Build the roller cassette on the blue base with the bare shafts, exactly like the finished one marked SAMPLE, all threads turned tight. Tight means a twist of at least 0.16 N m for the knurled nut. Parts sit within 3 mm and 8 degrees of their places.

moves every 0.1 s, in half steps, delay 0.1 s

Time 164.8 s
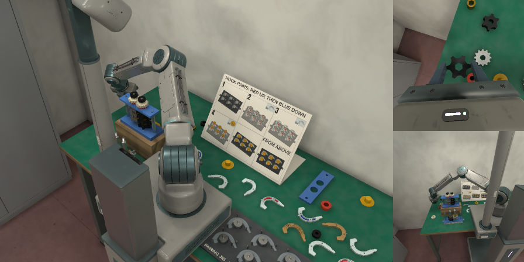C541 R420763611521586546591500458057e470669538

R461432387498562501500e449458469
R460432385499562498500e447462465
R462432381499562498500e450464466
R473438376499564498500
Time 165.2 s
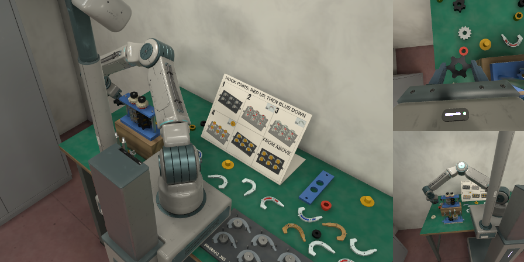C541 R413751591535587535570501429057e463663534

R482444371497566499500
R498454367497568499500
R512462364497568499500
R532474362499566498500e519454472
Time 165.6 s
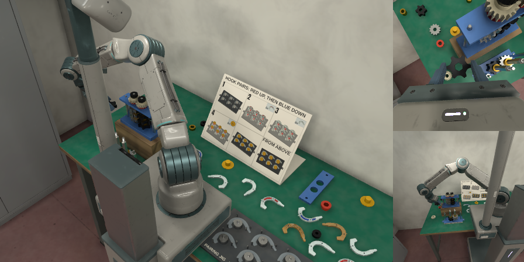C541 R409740567547587516533500406057e457655527

R543488367499562498500
R548508385497554499500
R540524407498546501500
R526534443498528501500
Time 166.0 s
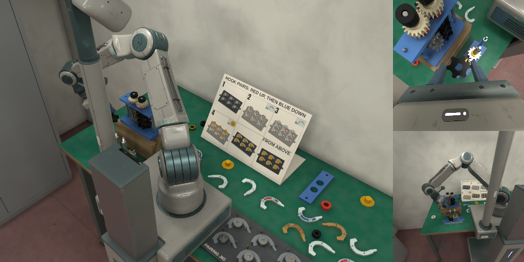C541 R416737541550587496492500400057e461646521

R509536475
R502524495
R499510498
hold
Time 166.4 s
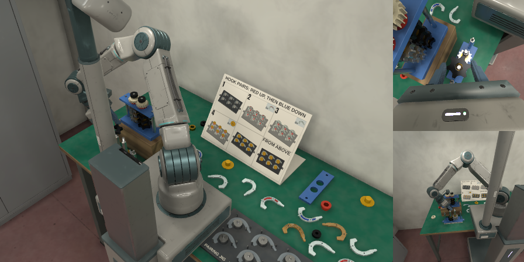C541 R419744534549587490480499402057e462646521

hold
hold
R499514503
R499530503
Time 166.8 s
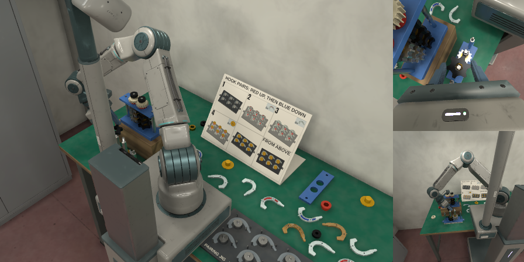C541 R419744534549587490480499402057e462646521

R499538503
R500538500
R501544497
R501556497e486536524
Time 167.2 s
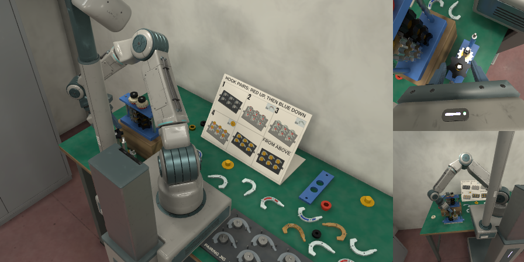C541 R419751534549587490480499402057e461649524

R500566500
R500566500500502500500
R500550500
R500534500
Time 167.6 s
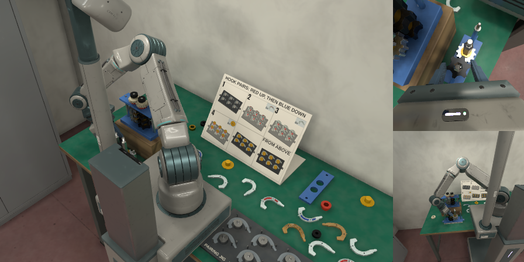C541 R419764534549587489479499402057e457658529

R500516500
hold
hold
R502498499500500500510
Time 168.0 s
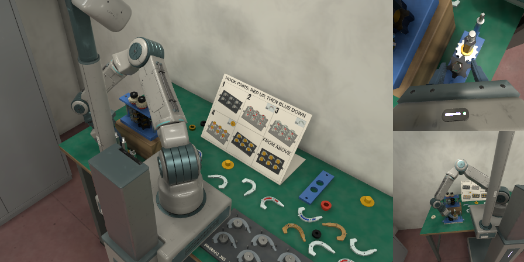C541 R419768534549587489479500402057e456659530

R500500500500500500507
R500500500
hold
hold
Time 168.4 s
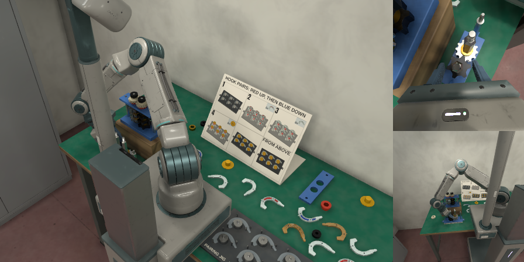C541 R419768534549587489479500402064e456659529

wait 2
R500476500
R500448500
R500412500
R500392500500498500500e529444466
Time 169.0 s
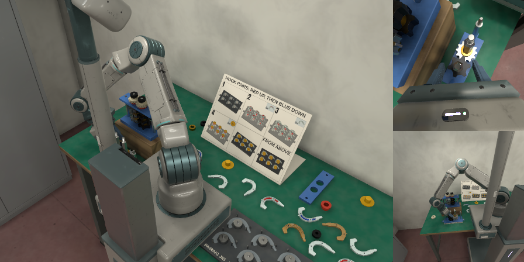C541 R419763534549587489479500402064e457656528

R499380510499496498500e528444464
R497382527499492498500e523454467
R490392556501482497500e509472479
R486408583500474496500
